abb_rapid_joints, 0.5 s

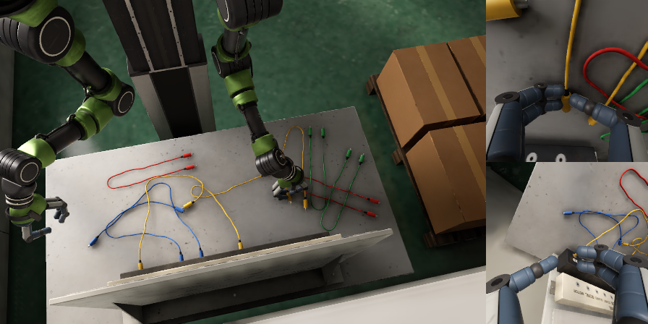R joints 39 -18 137 7 -78 -166, 360 -380 1100, 19 19 -96, -70 71 0, 24, tips 0 -21 129, 12 20 131, -12 20 131. L joints 11 -24 100 -42 -60 -83, 332 329 852, 22 -1 -97, 4 100 0, 5, tips 0 11 127, 12 -11 129, -12 -12 131. Torso joints 807. Base. Camera 694 88 2153, -37 8 -93, 19 98 0
T_ROB_R: MoveAbsJ [38.6,-17.5,137.0,7.3,-77.7,-166.2], vmax, fine, tool0;
T_ROB_R: g_MoveTo 23.8;
T_ROB_R: Set_thumb [0.0,-20.5,129.0];
T_ROB_R: Set_index [11.5,20.4,130.7];
T_ROB_R: Set_middle [-11.5,20.4,131.1];
T_ROB_L: MoveAbsJ [11.5,-24.3,99.9,-42.0,-60.2,-82.5], vmax, fine, tool0;
T_ROB_L: g_MoveTo 5.2;
T_ROB_L: Set_thumb [0.0,10.8,127.5];
T_ROB_L: Set_index [11.5,-11.1,129.4];
T_ROB_L: Set_middle [-11.5,-11.9,130.7];
Set_torso [807.0];
Set_base [0.0,0.0,0.0];

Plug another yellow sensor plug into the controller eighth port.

T_ROB_R: g_MoveTo 23.7;
T_ROB_R: Set_thumb [0.0,-20.2,128.8];
T_ROB_R: Set_index [11.5,20.4,130.3];
T_ROB_R: Set_middle [-11.5,20.9,131.0];
T_ROB_L: MoveAbsJ [-4.8,-30.7,111.1,-42.4,-74.1,-73.7], vmax, fine, tool0;
T_ROB_L: g_MoveTo 0.0;
T_ROB_L: Set_thumb [0.0,-1.0,120.8];
T_ROB_L: Set_index [11.5,-0.6,124.3];
T_ROB_L: Set_middle [-11.5,1.0,124.0];
Set_base [0.2,0.0,0.0];
